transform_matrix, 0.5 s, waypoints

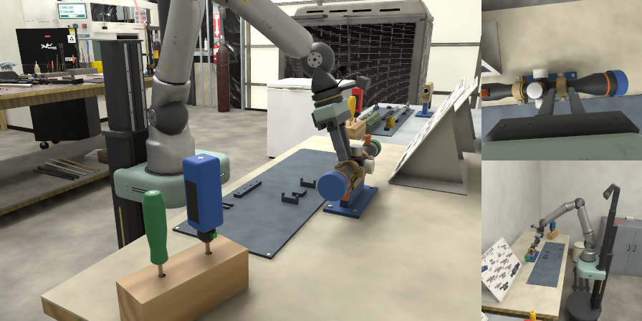R 562 0 126, 34 0 -94, -1 -100 0, 27. Base. Camera 785 -859 378, -48 82 -30, 87 50 -2
matrix: 0.940 -0.012 0.341 0.562 -0.011 -1.000 -0.005 0.000 0.341 0.001 -0.940 0.126; gripper: 0.027
base: 0.000 0.000 0.000

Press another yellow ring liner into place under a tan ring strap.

matrix: 0.940 -0.012 0.341 0.566 -0.011 -1.000 -0.005 0.000 0.341 0.001 -0.940 0.115; gripper: 0.000
